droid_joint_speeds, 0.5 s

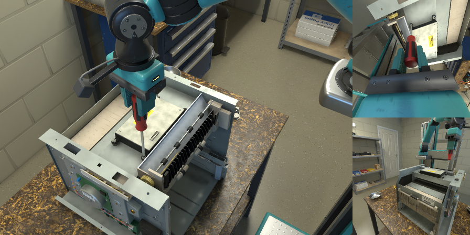R joints -50 40 70 1 71 -34, 589 325 493, 1 0 -100, 99 -12 1, 27. Torso joints 904. Camera 278 664 941, 38 -57 -73, -83 -55 0

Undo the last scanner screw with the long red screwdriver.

[0.01, 0.02, -0.03, 0.01, 0.01, -1.98, 0.82, 0.000]
